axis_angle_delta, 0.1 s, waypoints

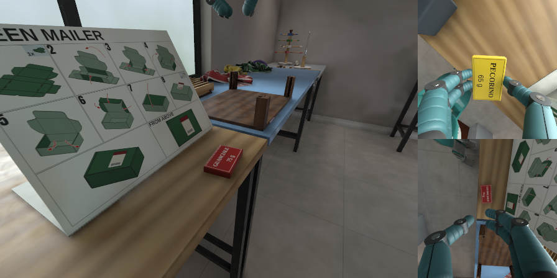R 398 -341 292, 0 0 -100, 94 35 0, 20, tips 0 -33 146, 12 4 147, -12 4 147. L 352 125 137, 0 0 -100, 85 -52 0, 49, tips 0 34 145, 12 -32 146, -12 -32 147. Base. Head -46 28. Camera 171 -65 248, 62 -63 -47, -72 -70 0

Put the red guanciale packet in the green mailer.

right position: 0.0 0.0 0.1; rotation: 0.33 0.46 0.82 0.5; gripper: 1.5; thumb: 0.0 0.5 0.0; index: 0.0 0.0 0.0; middle: 0.0 0.0 -0.1
left position: 0.0 0.0 0.0; rotation: 0.46 0.25 -0.85 0.6; gripper: 3.5; thumb: 0.0 -1.3 -0.3; index: 0.0 1.1 -0.2; middle: 0.0 1.2 -0.2
base: 0.0 0.0 0.0
head: 0.1 0.0
